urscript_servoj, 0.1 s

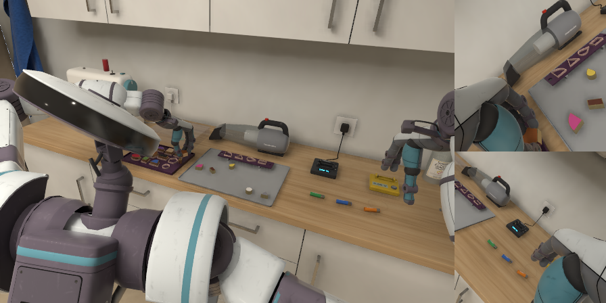R joints -29 68 113 117 99 -98 6, 384 -633 234, 0 0 -100, 100 0 0, 119, tips 21 -14 152, 30 130 154, 6 130 155. L joints 147 42 -102 118 73 -62 59, 712 27 64, 1 -2 -100, -91 41 -1, 21, tips 21 -38 153, 34 -80 154, 9 -79 154. Torso joints 281. Base. Camera -274 -297 623, 87 13 -48, 16 -99 3
servoj([-0.5121, 1.1871, 1.9677, 2.0380, 1.7329, -1.7071, 0.1112]) # right
rq_move(0) # right
set_thumb([0.021, -0.014, 0.152]) # right
set_index([0.030, 0.130, 0.154]) # right
set_middle([0.006, 0.130, 0.155]) # right
servoj([2.5577, 0.7413, -1.7748, 2.0578, 1.2774, -1.0814, 1.0255]) # left
rq_move(210) # left
set_thumb([0.021, -0.038, 0.153]) # left
set_index([0.034, -0.080, 0.154]) # left
set_middle([0.009, -0.079, 0.154]) # left
set_torso([0.281])
set_base([0.000, 0.000, 0.0000])

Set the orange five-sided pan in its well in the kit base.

servoj([-0.5127, 1.1877, 1.9671, 2.0369, 1.7318, -1.7071, 0.1102]) # right
servoj([2.5759, 0.7861, -1.7973, 2.0793, 1.2475, -1.1438, 1.1179]) # left
rq_move(242) # left
set_thumb([0.023, -0.054, 0.148]) # left
set_index([0.032, -0.072, 0.152]) # left
set_middle([0.008, -0.072, 0.151]) # left
